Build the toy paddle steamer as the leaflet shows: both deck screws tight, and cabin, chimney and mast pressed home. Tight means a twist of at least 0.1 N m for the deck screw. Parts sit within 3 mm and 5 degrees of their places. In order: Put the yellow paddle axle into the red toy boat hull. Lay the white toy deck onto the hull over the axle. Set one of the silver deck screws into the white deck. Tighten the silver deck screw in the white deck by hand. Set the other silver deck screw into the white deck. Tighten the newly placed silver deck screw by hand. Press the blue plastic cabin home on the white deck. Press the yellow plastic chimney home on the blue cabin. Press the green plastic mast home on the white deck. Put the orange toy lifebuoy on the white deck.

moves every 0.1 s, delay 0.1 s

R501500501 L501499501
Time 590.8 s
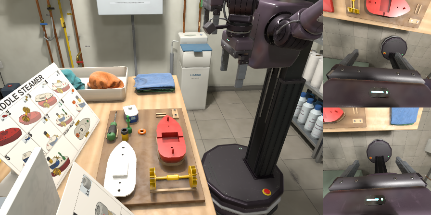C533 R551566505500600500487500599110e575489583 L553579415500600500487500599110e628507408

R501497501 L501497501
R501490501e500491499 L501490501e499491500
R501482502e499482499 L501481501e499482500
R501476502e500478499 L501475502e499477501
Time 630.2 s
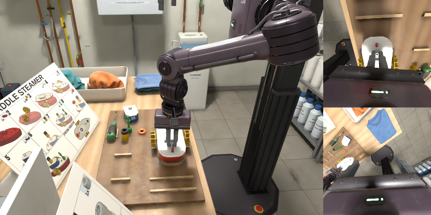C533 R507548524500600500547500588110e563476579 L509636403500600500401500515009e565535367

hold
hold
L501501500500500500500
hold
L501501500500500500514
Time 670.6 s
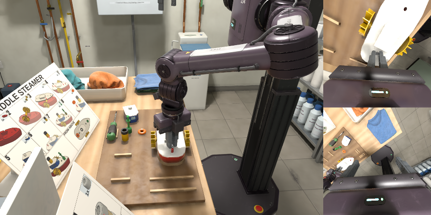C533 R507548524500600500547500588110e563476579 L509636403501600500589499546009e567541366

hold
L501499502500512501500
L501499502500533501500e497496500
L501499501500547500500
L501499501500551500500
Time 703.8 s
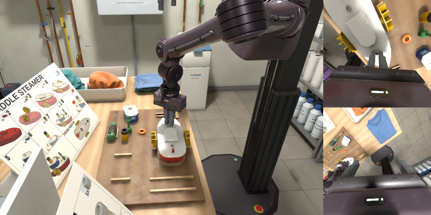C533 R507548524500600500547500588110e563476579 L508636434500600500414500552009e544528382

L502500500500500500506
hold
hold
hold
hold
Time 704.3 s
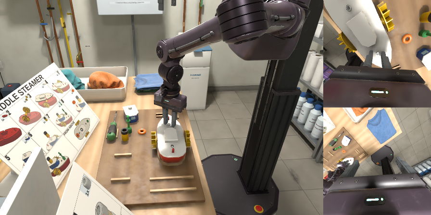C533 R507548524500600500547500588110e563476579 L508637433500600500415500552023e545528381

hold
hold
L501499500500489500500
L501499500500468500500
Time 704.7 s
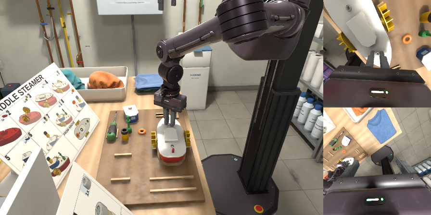C533 R507548524500600500547500588110e563476579 L508637433500600500413500550015e545528381

L501499500499453500500
L501499500499449500500
L501499500500449500500
L501499500500449500500
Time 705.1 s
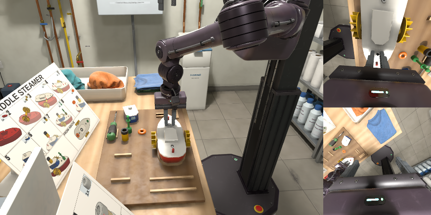C533 R507548524500600500547500588110e563476579 L508636433500600500401500484015e545532380

L501500500500449500500
L500500501500449501500e499505501
L501499501500449500500
L501498501500449500500
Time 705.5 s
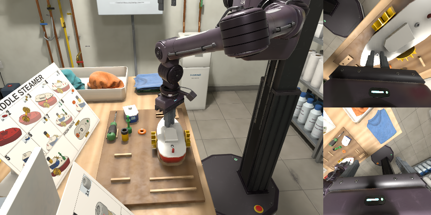C533 R507548524500600500547500588110e563476579 L508637433500600500441500419015e546535379

L501499500500449500500
L501500500500449500500
L501500501500449500500e500504500
L501499501499449500500
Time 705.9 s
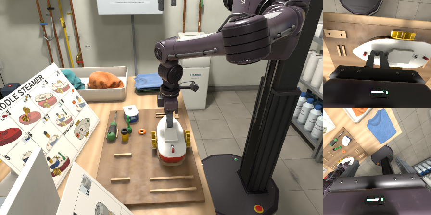C533 R507548524500600500547500588110e563476579 L508637433500600500515500401015e547539378

L501499501499449500500
L501499501500449500500
L501499500500449500500
L501499500500449500500e499504501
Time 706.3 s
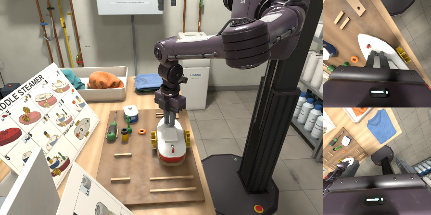C533 R507548524500600500547500588110e563476579 L508636434500600500580500440015e548541377

L501500501500449500500
L501500501500449500500
L501500500500449500500e498500502
L501499500500449500500e497494502
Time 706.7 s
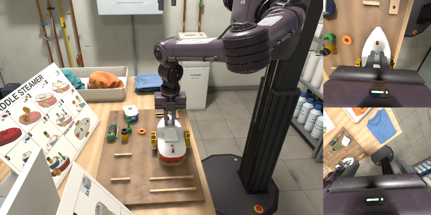C533 R507548524500600500547500588110e563476579 L508637434500600500599500514015e548543377

L500499501500449500500
L501499501500449500500
L501499500500448500500e498501502
L502499500500449500500e497494502
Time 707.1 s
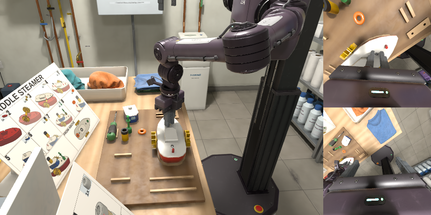C533 R507548524500600500547500588110e563476579 L508636434500600500561500579015e548543377

L501499500500449500500
L501499501500449500500
L501499501500460500500
L501500500500481500500
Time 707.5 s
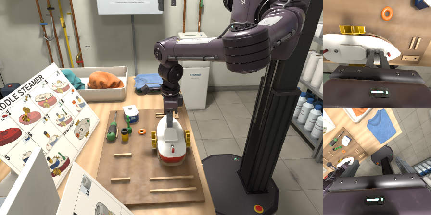C533 R507548524500600500547500588110e563476579 L508636434500600500490500599015e548543377

hold
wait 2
L501499501500500500484
hold
hold
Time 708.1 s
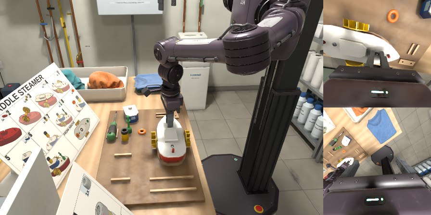C533 R507548524500600500547500588110e563476579 L508636434500600500480500598015e549544377

hold
hold
hold
L501499500500512500500
L501499500500533500500e497493502
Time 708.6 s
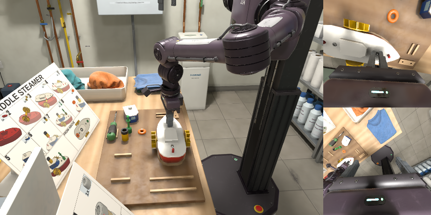C533 R507548524500600500547500588110e563476579 L508636433500600500480500598009e549544377

L501499500500546500500
L501500501500550500500
L501500501500551500500
L501500501500552500500e496493502
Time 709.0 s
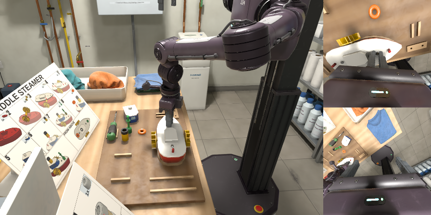C533 R507548524500600500547500588110e563476579 L508636433500600500540500592009e548542377

L501499501500551500500
L501500501500551500500
L502500501500551500500
L502500501500551500500e496493504
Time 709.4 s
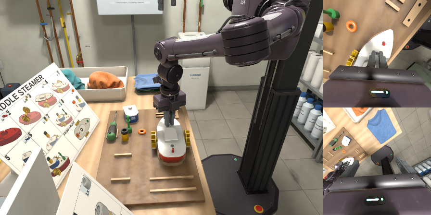C533 R507548524500600500547500588110e563476579 L508636433500600500593500537009e547539378

L502500501500552500500
L503500501500552500500
L503500501500551500500
L504500502500551500500e497492503
